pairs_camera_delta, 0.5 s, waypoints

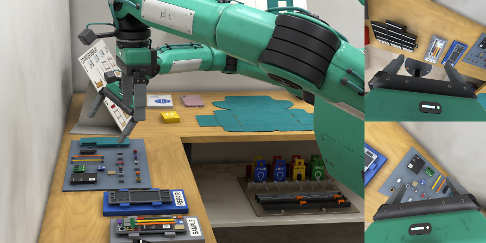R -208 13 1663, -52 82 25, -72 -58 38, 110. L -96 -30 1191, -1 96 29, -28 -28 92, 110. Camera 649, 1 -96 -29

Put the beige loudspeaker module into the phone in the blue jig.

R: position x=+36 y=+15 z=+18 rotation rx=-11.5 ry=+33.9 rz=-8.5 | L: position x=+0 y=+0 z=+0 rotation rx=+0.1 ry=+0.0 rz=+0.1
